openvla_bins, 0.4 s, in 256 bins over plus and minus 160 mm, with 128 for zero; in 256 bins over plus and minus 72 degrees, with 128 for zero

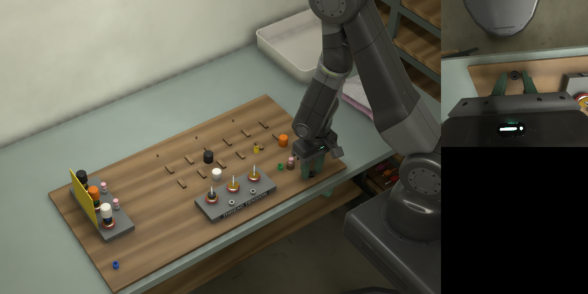R 237 63 1764, 1 71 70, -83 40 -39, 33. Base. Camera 2091, 0 -71 -70

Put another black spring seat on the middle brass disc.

128 128 129 128 128 128 37 128 128 128
